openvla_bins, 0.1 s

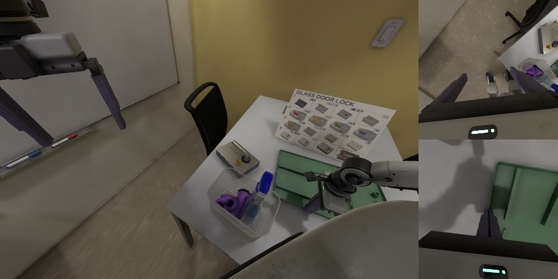R 394 274 554, -1 73 69, 43 -62 66, 3. L -266 -20 301, 0 73 68, 92 -27 29, 128. Base. Head -23 43. Camera 597, 0 -73 -68

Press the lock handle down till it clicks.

128 128 128 128 128 128 31 128 128 128 128 128 128 255 128 128 128 128 128
